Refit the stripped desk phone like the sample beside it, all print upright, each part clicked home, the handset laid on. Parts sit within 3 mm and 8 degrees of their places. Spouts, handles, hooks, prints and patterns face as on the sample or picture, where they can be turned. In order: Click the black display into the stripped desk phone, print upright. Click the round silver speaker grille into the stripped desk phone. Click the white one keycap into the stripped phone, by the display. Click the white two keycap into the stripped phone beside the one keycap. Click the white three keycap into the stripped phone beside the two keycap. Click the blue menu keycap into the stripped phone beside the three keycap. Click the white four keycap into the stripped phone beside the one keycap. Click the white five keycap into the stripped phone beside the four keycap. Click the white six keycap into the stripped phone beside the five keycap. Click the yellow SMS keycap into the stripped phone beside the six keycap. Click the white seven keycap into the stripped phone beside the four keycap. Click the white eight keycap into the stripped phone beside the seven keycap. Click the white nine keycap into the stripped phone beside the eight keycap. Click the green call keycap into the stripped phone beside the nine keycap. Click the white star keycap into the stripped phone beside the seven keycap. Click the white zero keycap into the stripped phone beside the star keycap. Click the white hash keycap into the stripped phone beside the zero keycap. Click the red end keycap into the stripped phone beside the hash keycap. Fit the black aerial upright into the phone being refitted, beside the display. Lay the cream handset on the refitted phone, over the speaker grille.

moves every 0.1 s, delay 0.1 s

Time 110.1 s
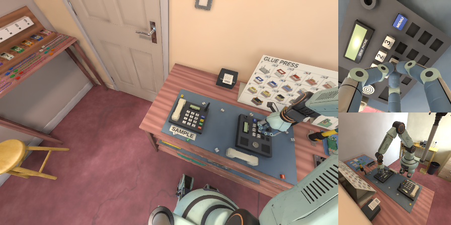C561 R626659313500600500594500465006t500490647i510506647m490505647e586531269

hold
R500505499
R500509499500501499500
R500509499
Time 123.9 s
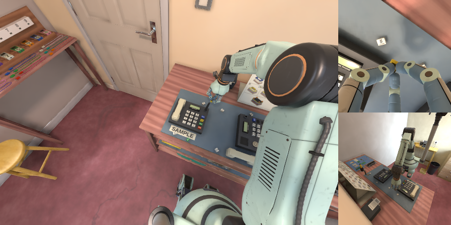C561 R567653359500600501594501465006t500491647i510505647m488507648e557539289

R556500473
R557500473
R557500473
R556501473
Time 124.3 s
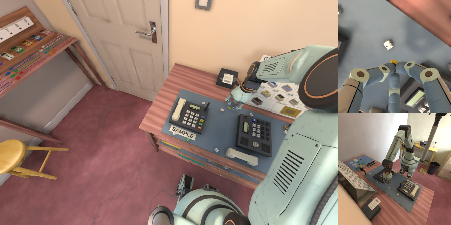C561 R592653347500600500594501465006t500491647i510505647m488507648e568535283

R556500474500499500500
R557500473
R555501474
R548505478
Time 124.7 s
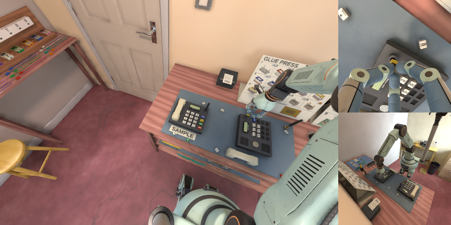C561 R617653335499600501594501466006t500491647i510505647m488507648e580535278

R538510483
R523513489
R511513495
R503508499
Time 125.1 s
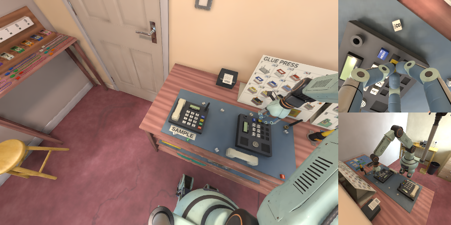C561 R631658328499600500594501466006t500491647i510505647m488507648e588538276

hold
hold
hold
R499503501500500499500
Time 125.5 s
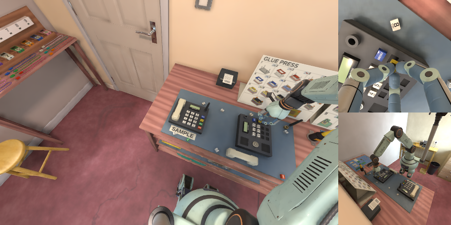C561 R632659328500600500594500466006t500491647i510505647m488507648e589540276

R498505502
R499505502
R500505501
R500505500
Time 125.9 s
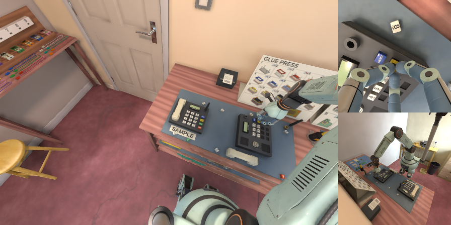C561 R631661329500600500594500466006t500491647i510505647m488507648e589540277

R500506500
R500510500
R500514500
R500515500
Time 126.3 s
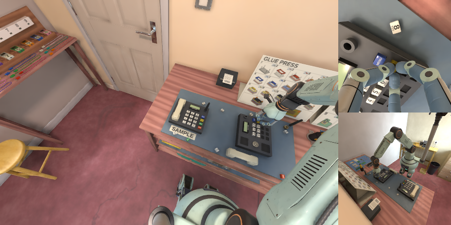C561 R632663329501600500594500466006t500491647i510505647m488506647e590542278

hold
R500508500
R499501500
R499500500
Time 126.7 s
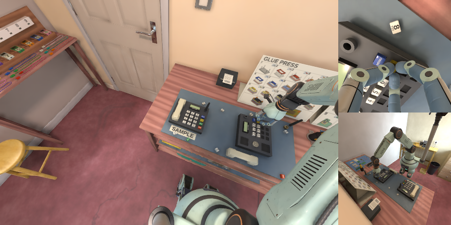C561 R631663329501600500594499466006t500491647i510505647m488506647e590542278

R500500500
hold
hold
R500492500t500507496i490495494m511494494
R499485500t500498498i499500497m503499497
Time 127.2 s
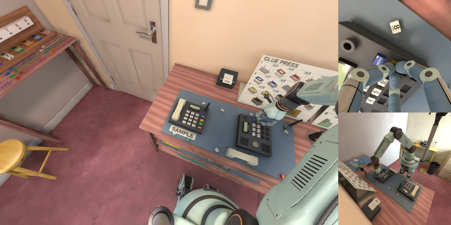C561 R631663329501600500594500466006t500491647i510505647m489506647e590542278

R495485497500498500500t500488500i508506499m493504499
R488489493500496500500t500484500i512508500m490506499
R475495486500493500500
R463499478500490500500
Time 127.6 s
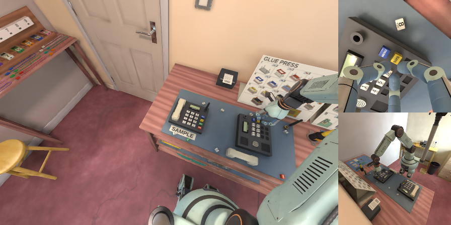C561 R629657327501600500595500469019t500482646i515508646m485509646e587537275

R453500472500486500500t500498500
R448500469500482500500
R447500468499479500500
R447500468499477501500
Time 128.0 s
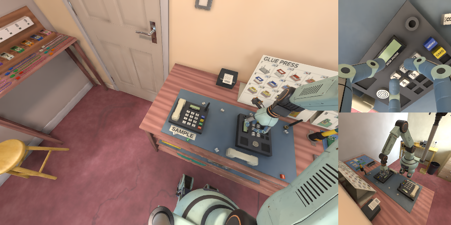C561 R609657316501600501599499489034t500475646i521512647m479512646e577527269

R447501469499476501500
R447501469499476501500
R447503468499479501500
R449506469500483501500
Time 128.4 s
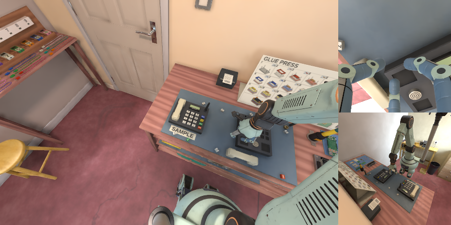C561 R586657302501600500597499525034t500475646i522512647m478512646e567518263

R457515474500487501500
R466522480499490501500
R479521488499494501500
R490516495
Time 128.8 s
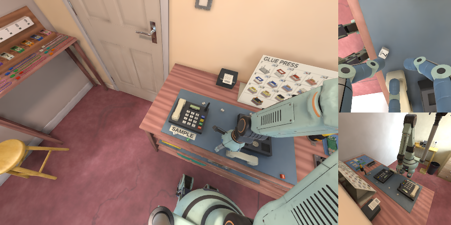C561 R567663291501600500589499545034t500475646i522512647m478512646e560517263

R497509498
R500502500500500500500
R500500500
hold
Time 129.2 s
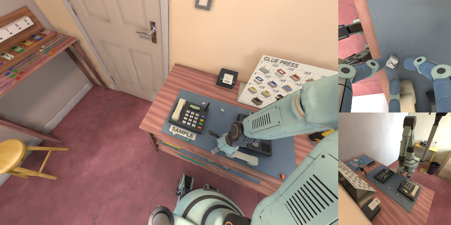C561 R564667289500600500588500547034t500475646i522512647m478512646e560520267

hold
R500504500t500505500i496498500m504498500
R500508500500501500500
R501507500t500505500i496497500m504498500
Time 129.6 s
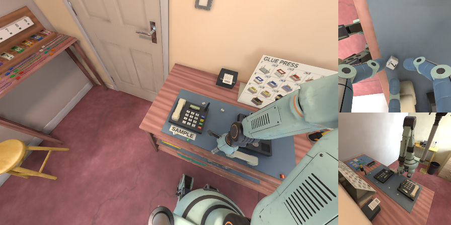C561 R564668289500600500588500547030t500477647i520512647m480511647e560520268

R501504501t500505500i496497500m504498500
R500502500t500505500i496497500m504498500
Rt500505500i495498500m504498500
Rt500505500i495498500m504497500
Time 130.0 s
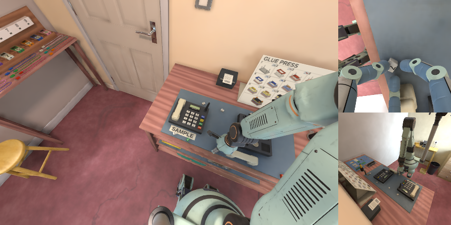C561 R564670289500600500589500546019t500483647i515509647m484509647e561522270

Rt500505500i495498500m504497500
Rt500505500i495497500m504497500
Rt500505500i495497500m505498500
Rt500505500i495497500m505498500
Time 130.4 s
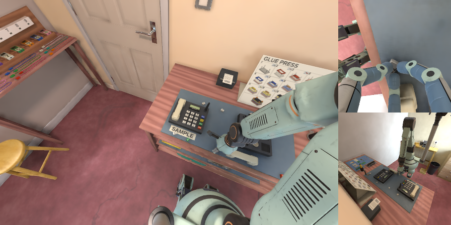C561 R564670289500600500589500546007t500489647i510506647m489506647e561522270

Rt500500499i495497500m501500500
Rt500502499i497498499m503498499
Rt500505497i494496496m507496496
Rt500509496i490494493m512494493
